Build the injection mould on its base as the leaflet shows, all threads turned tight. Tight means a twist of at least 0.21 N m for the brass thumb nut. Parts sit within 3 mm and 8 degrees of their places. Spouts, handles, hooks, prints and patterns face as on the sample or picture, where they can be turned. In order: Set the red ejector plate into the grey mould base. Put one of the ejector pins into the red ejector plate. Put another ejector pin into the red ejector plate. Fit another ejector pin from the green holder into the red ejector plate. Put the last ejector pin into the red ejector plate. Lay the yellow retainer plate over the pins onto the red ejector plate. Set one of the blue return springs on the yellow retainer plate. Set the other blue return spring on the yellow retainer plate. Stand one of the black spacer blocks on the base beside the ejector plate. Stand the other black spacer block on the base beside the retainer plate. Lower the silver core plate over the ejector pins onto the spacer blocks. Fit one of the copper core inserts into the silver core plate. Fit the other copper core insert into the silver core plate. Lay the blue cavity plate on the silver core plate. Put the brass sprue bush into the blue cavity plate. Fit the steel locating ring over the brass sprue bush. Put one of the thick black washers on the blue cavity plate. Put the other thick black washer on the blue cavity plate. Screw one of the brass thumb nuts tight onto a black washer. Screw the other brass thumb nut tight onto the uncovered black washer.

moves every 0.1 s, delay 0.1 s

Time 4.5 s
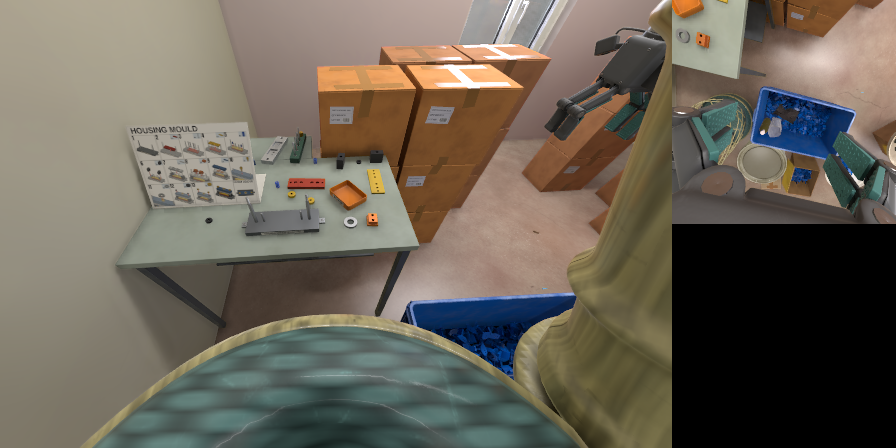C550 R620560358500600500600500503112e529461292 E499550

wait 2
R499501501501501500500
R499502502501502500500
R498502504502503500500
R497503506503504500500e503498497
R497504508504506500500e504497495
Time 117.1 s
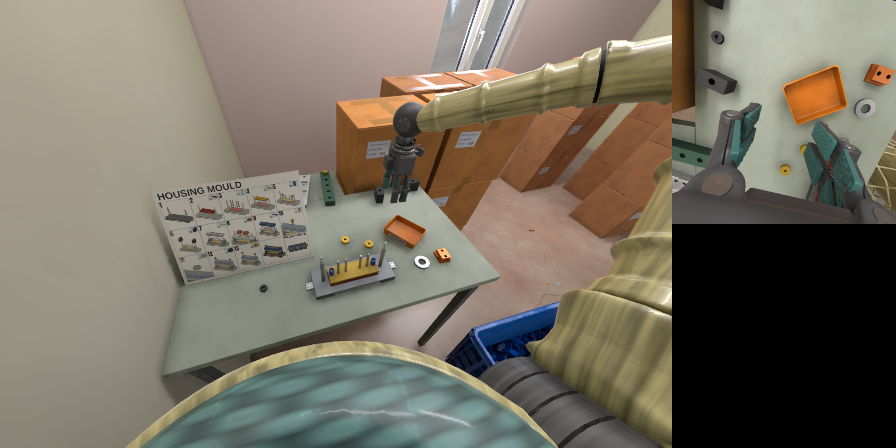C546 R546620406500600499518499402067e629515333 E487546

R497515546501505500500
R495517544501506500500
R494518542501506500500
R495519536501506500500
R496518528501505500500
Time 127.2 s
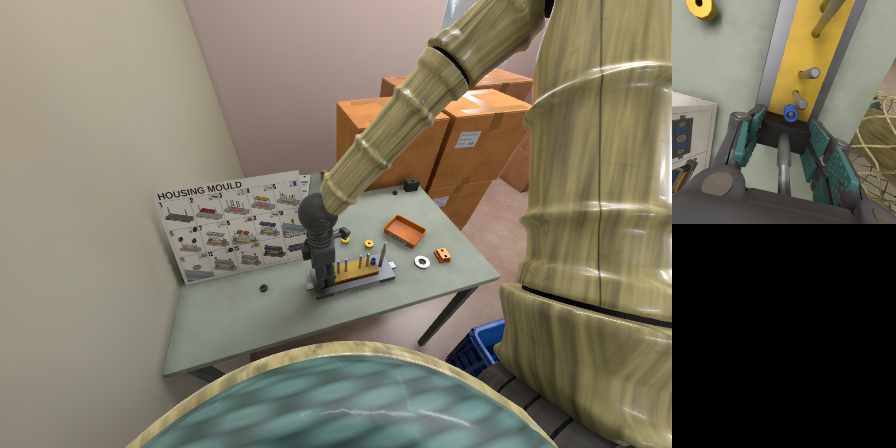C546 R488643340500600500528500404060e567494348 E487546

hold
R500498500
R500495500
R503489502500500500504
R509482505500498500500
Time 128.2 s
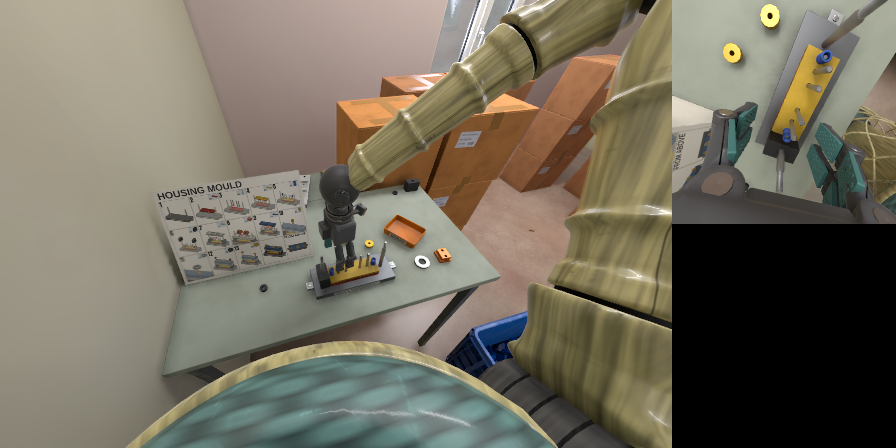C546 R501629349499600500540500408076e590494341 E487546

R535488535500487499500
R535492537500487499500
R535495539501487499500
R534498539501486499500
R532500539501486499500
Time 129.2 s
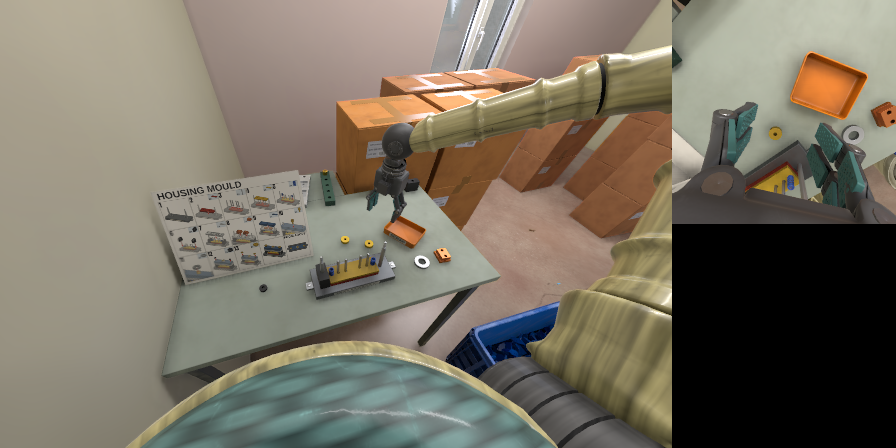C546 R538626389499600502580502441076e631516332 E487546

R531504539503485499500
R530504540503485499500
R530504542503485499500
R529505542503484499500
R528504541504484499500
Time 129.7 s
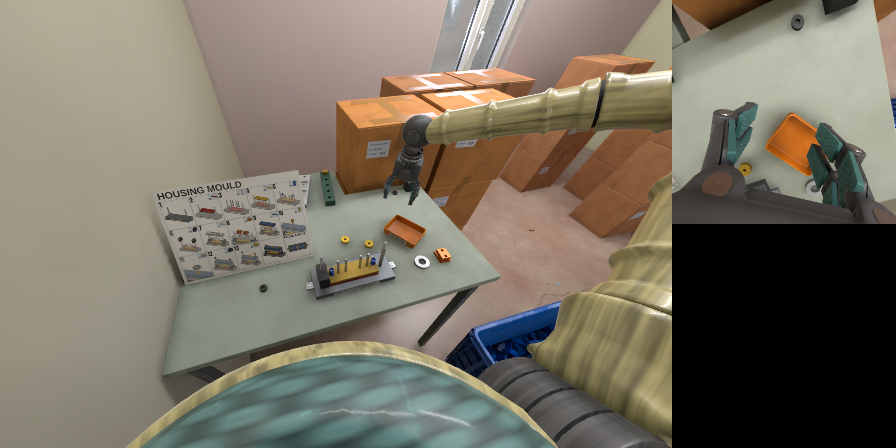C546 R555628412498600506594504466076e638525331 E487546

R526504540503485499500
R525503541503486499500
R525504542503485498500
R525505543503484498500
R523506543503485498500
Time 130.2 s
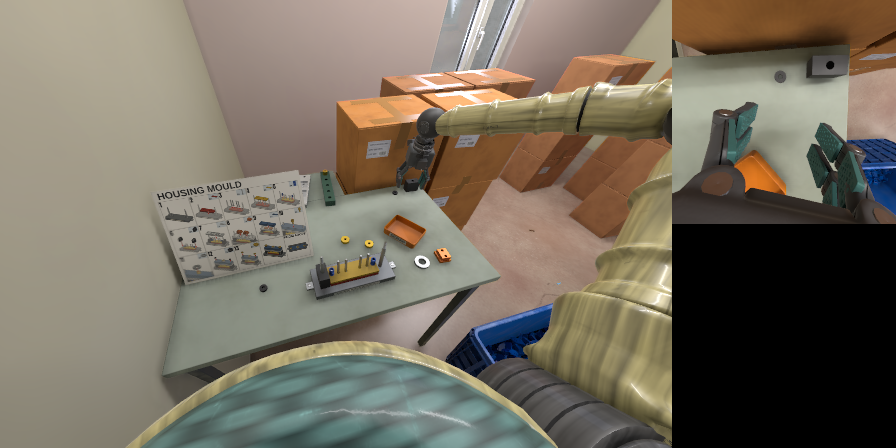C546 R570630434497599510600503495076e638533336 E487546

R522506541502486498500
R519506535502487498500
R514506529502489499500
R509507521501492499500
R505508513501496499500e492502508
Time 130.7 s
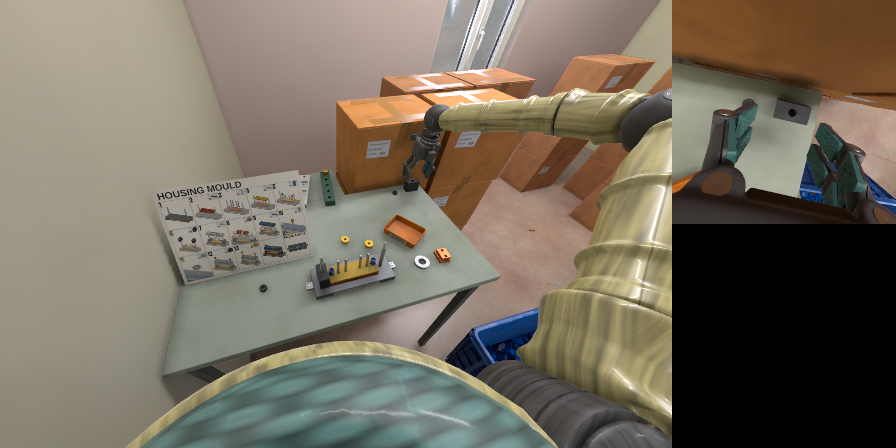C546 R581634454497599511598501521076e632540344 E487546

R502508506501498499500e495501505
R500505502
R499503500
hold
hold
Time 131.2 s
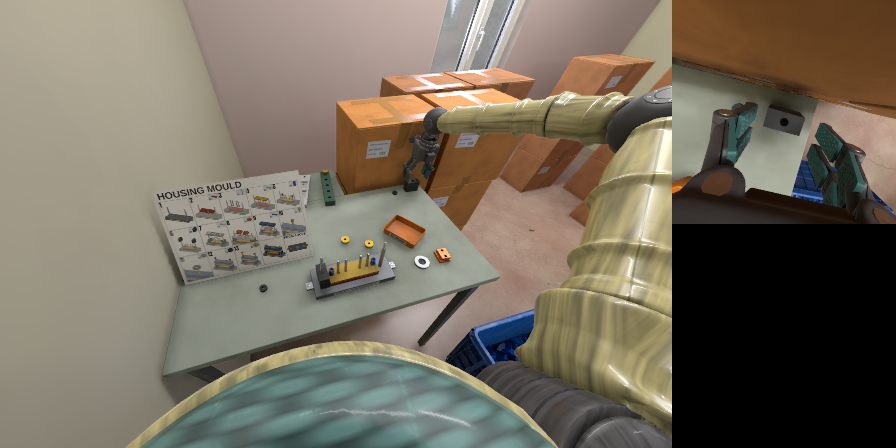C546 R582638456497599512597500522076e631541346 E487546

hold
hold
R499502501
R499506501
R499511502
R499515503500499500500
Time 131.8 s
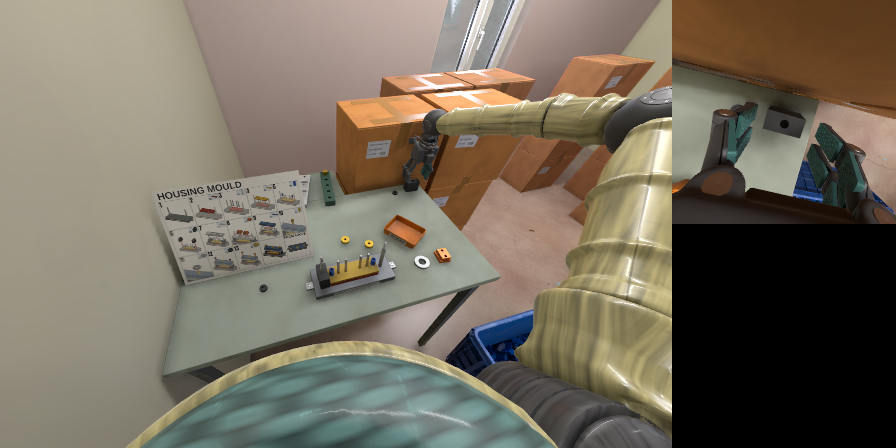C546 R581640457497599512597500522076e630542347 E487546

R499516503
R499514502
R499510500
R499505500
R499501500
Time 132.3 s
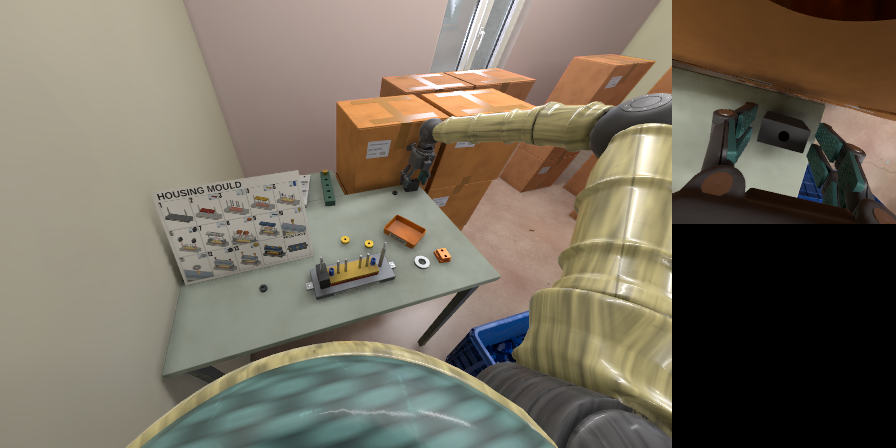C546 R581647458497599511597500523076e629545349 E487546

hold
hold
R500500499500500500471
hold
R499499500
hold
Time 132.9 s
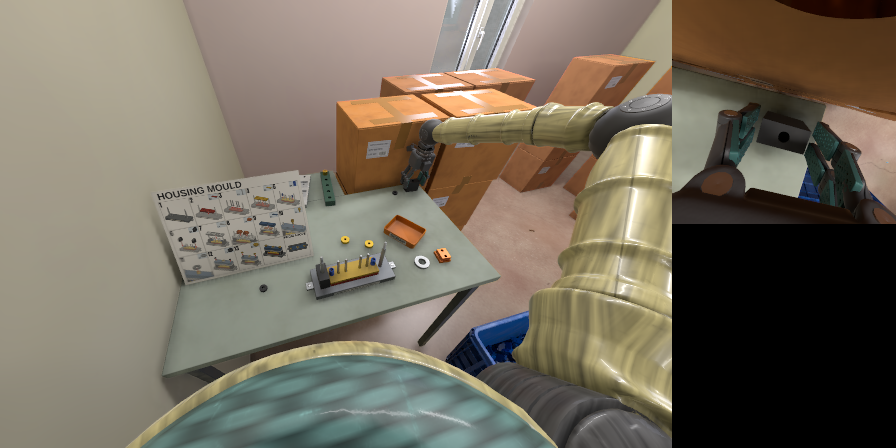C546 R581647458497599511597500523060e629545349 E487546

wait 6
R499498499
hold
hold
R499495498500501500500
R497491495500502500500
R493483487500505501500
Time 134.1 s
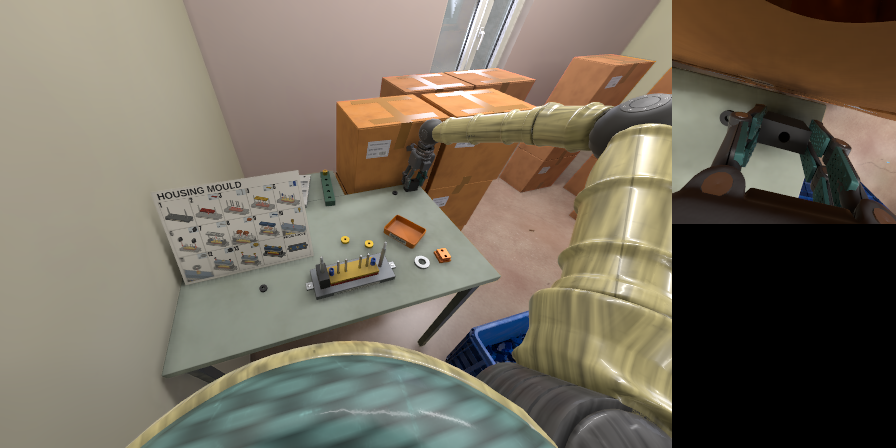C546 R581647457497599511597500523055e629545349 E487546

R489477480500509501500
R484472472499513501500
R480470466498516501500
R478471464498517502500
R478472465498517502500e505478484
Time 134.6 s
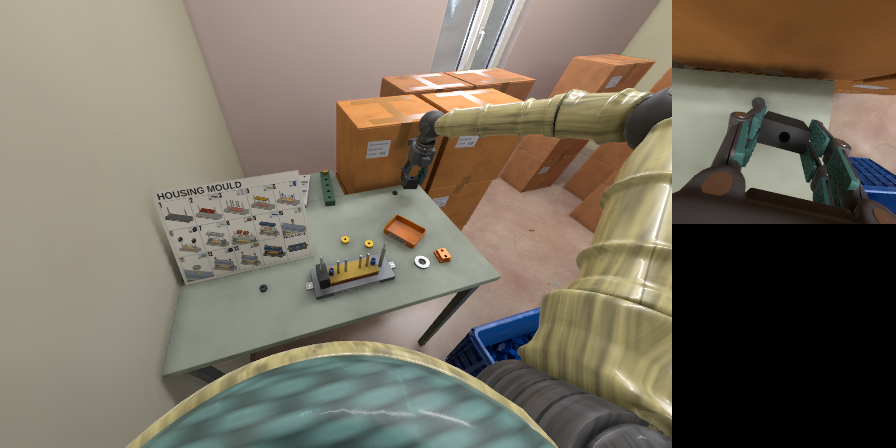C546 R573633444497599511600503500055e635535339 E487546

R479474465497517501500
R478474463496517501500
R479476462497517500500
R478477462497517500500
R478479461497517499500
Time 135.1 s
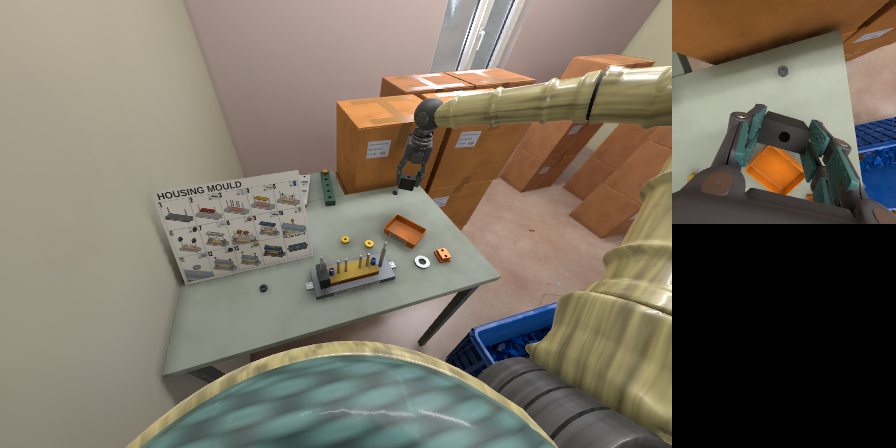C546 R562620424499600508595504468055e637524331 E487546

R479481459497517498500
R479482457497517498500
R479483456498518497500
R480485456498518497500
R481487456498517497500
